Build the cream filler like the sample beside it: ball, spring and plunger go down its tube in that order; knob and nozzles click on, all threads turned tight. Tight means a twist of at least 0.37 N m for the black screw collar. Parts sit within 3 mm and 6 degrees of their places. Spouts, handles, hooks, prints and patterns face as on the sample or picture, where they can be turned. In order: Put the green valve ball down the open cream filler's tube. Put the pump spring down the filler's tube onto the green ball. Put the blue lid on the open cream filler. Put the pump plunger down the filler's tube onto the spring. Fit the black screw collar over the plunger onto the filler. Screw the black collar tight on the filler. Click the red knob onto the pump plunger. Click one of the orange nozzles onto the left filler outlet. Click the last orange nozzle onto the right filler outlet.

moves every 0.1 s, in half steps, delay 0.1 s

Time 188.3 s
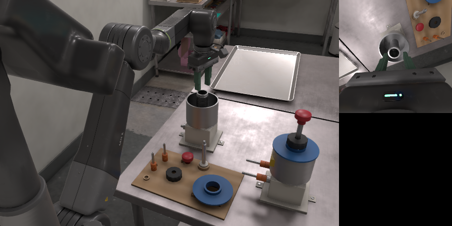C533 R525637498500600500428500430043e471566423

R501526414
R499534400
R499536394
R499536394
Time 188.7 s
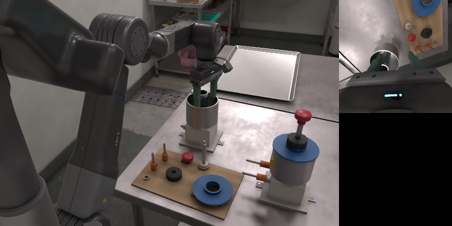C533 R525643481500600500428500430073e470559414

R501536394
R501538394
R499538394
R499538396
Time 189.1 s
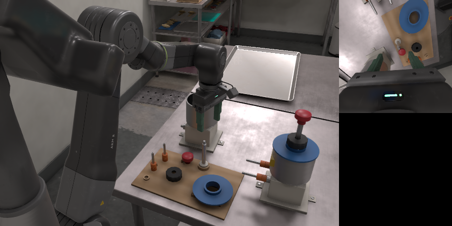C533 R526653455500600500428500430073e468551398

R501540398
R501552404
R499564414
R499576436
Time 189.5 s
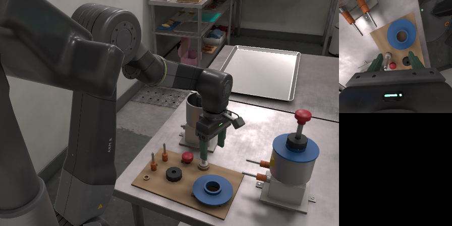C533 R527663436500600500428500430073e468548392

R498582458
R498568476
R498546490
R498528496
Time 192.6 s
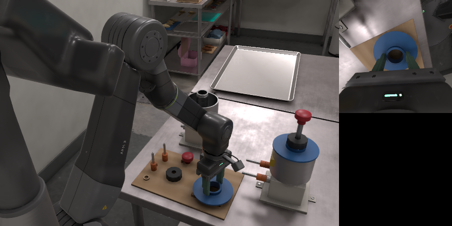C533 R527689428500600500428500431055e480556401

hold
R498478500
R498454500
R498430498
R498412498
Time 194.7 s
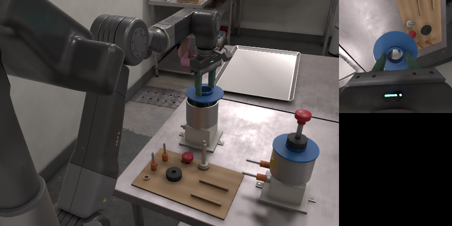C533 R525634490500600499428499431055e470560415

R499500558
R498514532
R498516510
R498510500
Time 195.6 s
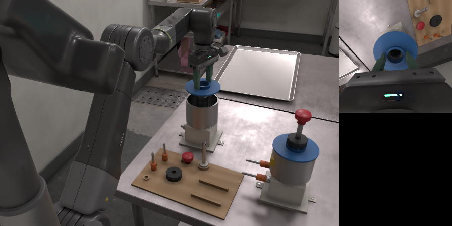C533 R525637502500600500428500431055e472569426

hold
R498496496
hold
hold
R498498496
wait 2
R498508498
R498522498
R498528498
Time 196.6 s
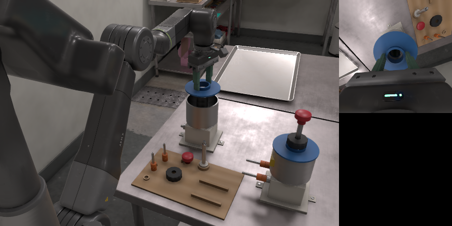C533 R525640502500600500428500431055e472569426

R500528496
R500530496
R498534498
R498528498
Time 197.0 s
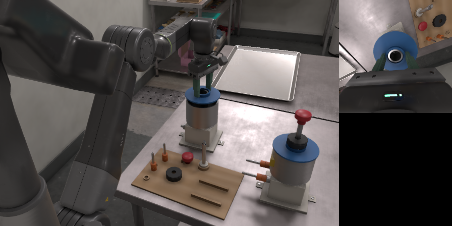C533 R525647502500600500428500431055e473570427

R498516498
R498506496
hold
hold
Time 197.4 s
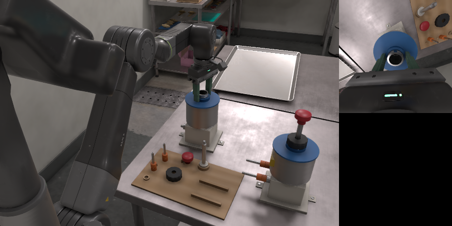C533 R525650502500600500428500431055e473570428

hold
R500498498500500498513
hold
hold
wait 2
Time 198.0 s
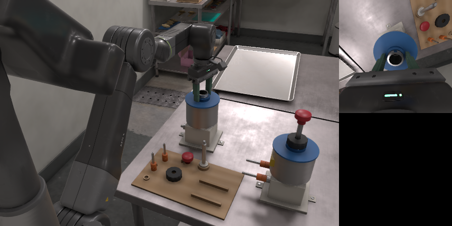C533 R525650502500600500428500431055e473570428

hold
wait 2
R498478496
R498456496
R498438498500502500500
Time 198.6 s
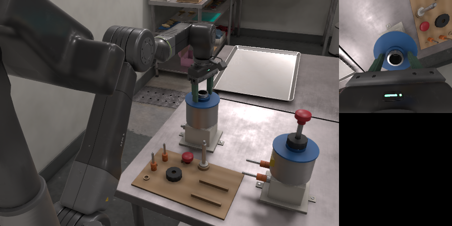C533 R525647502501600500428500431068e472569427

R498436496500504500500
R498452484500504500500
R498476464500506500464
R495504438500508500500
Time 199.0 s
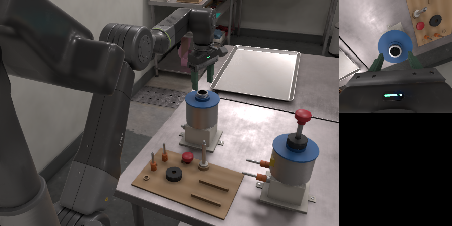C533 R525636500501600500426500433068e471566423

R493524418500508500500
R493534406500508500500
R493538400500510500500
R493540398500510500500
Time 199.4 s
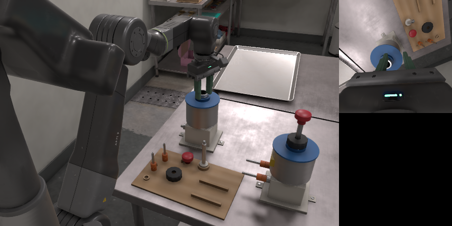C533 R524641482500600500422500438032e468556410

R493542400500510500500
R493554416500510500500
R495564438500508500500
R498556464498506500500
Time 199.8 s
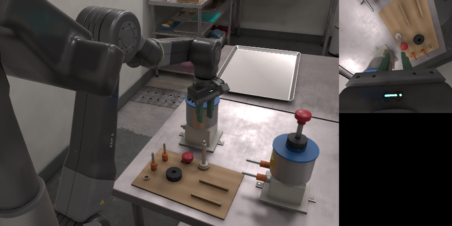C533 R523653462500600501417501444032e467552402

R498542484498504500500
R498526494500502500500
R498516496500502500500
hold
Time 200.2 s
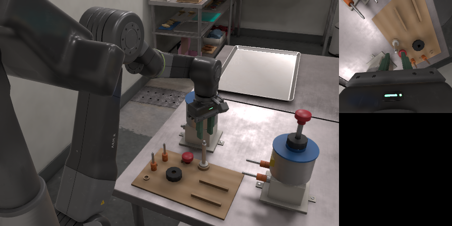C533 R523661459500600500416500446032e468553403

hold
R498498500
hold
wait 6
R498520498
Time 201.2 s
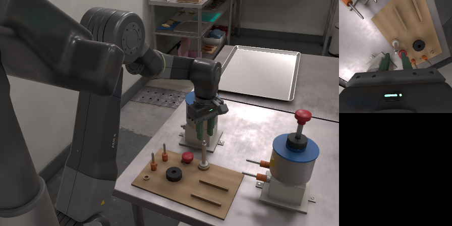C533 R523662459500600500416500446032e469553403

R496544496
R498556498
R498552498
R498542498
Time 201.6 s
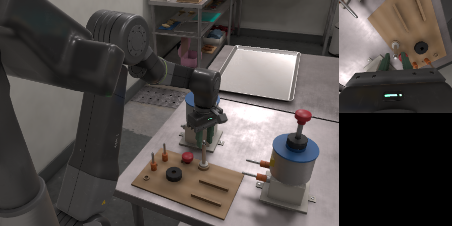C533 R523671459500600500416500446032e471555407

R498526498
R498512498
hold
hold
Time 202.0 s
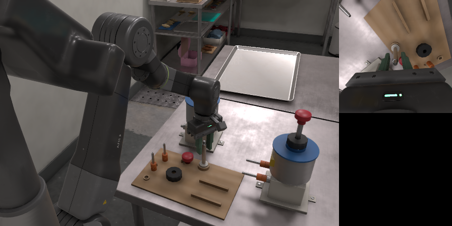C533 R523677459500600500416500446032e473558410

R500498498500500500477
hold
hold
hold
hold
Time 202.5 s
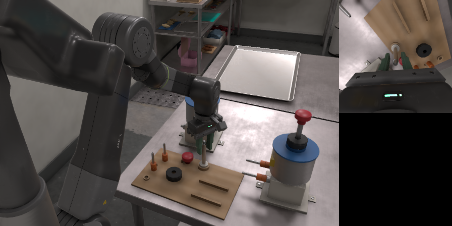C533 R523677459500600500416500446014e473558410

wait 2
R498498500502500500495
R498498500502500500504
R498498498
hold
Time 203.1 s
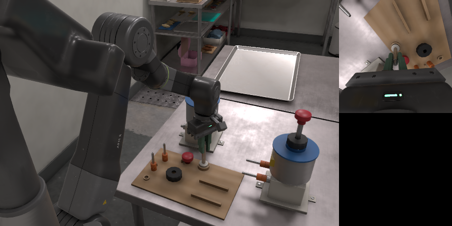C533 R523677459500600500416500446013e473557410

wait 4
R498478498
R498454498
R498430498
R498414498
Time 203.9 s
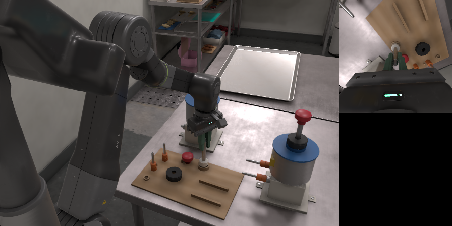C533 R523672459500600500416500446013e471556407

R500400498
R500394500
R498394506
R498398516
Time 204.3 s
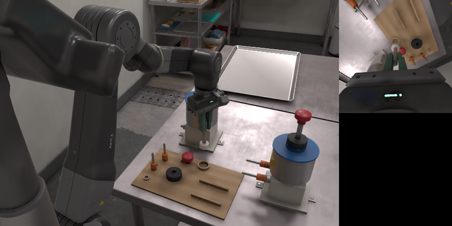C533 R523651459500600501416500446013e466550399

R500412542
R503426570
R505444588
R505454594
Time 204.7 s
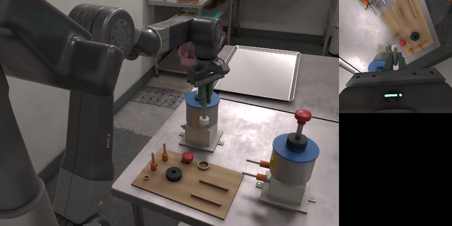C533 R523632468500600500416500446013e465551400

R503456596
R503456594
R503462586
R503472572
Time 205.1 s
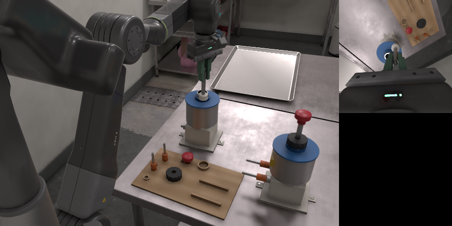C533 R524622489500600500416500446013e469559415

R503490550
R502506528
R500512510
R498510502
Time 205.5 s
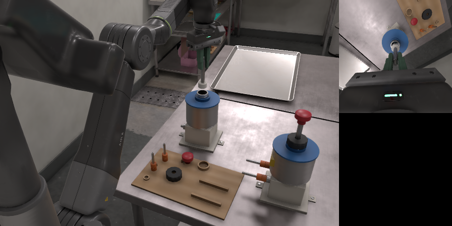C533 R525620502500600500416500446013e472568426

R498504498
hold
hold
R500510494
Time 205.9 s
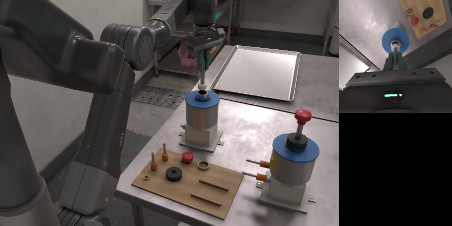C533 R525621502500600500416500446013e472568426

R500520492
R500520494
R498514496
R498508496
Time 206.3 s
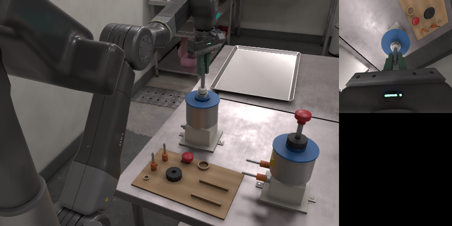C533 R525626502500600500416500446013e472568425

hold
hold
hold
R498514498
R498532498
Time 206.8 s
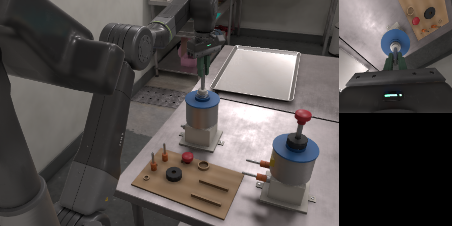C533 R525628502500600500416500446013e472568425

R500538498
R500532498
R498524496
R498516496
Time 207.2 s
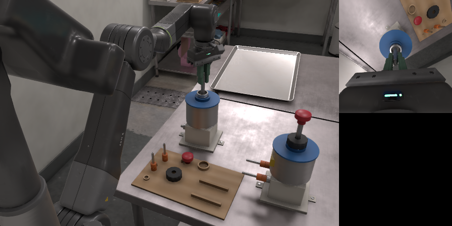C533 R525635502500600500416500446013e472568426

hold
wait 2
R498498498500500500515
hold
hold
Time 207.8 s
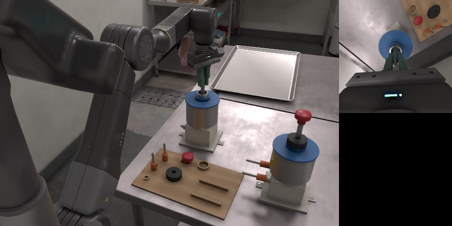C533 R525636502500600500416500446013e472568426

hold
hold
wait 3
R498478498
R498454498500498500500
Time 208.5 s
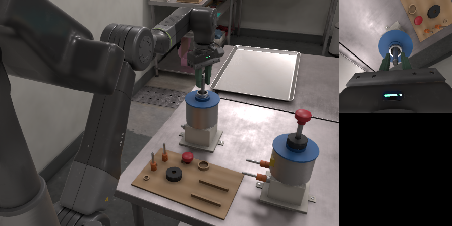C533 R525635502500600500416500446028e472568426

R498434496500492500500
R498424494500488500540
R494426488500484500540
R488442478500482500540
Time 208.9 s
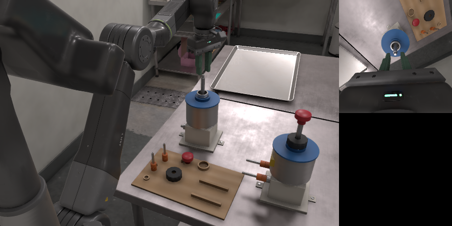C533 R525622501500600500419500441029e472568425

R476476458500480500531
R465510438500478500500
R457534424500474500500
R453546417500472500500
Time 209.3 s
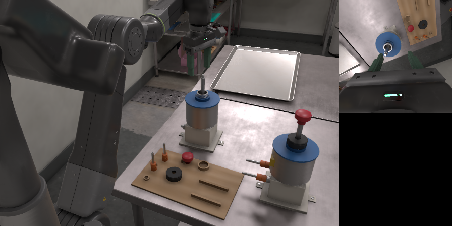C533 R518621489500600500432500427070e466557413

R451552415500474500500
R453554417500474500500
R455560421500472500500
R457566422500472500500
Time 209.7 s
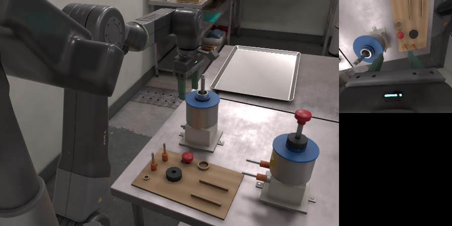C533 R510631473500600500446500416070e460550401

R459574428500472500500
R461580436498470500500
R467586444498470498500
R471592450500472500500
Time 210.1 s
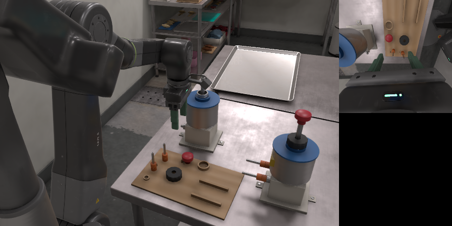C533 R501651457500600500469500405070e455546391

R478598460500472500500
R482600468500472500500
R486598478500474500500
R492590486500478500500
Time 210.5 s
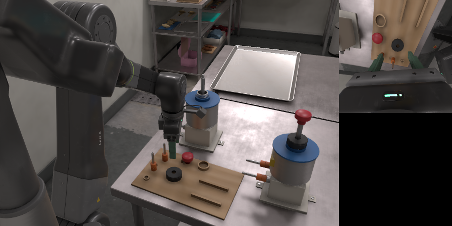C533 R497670450500600500488500401070e456547396

R496570492500484500500
R498546496500490500500
R498526496500494500500
R498514498
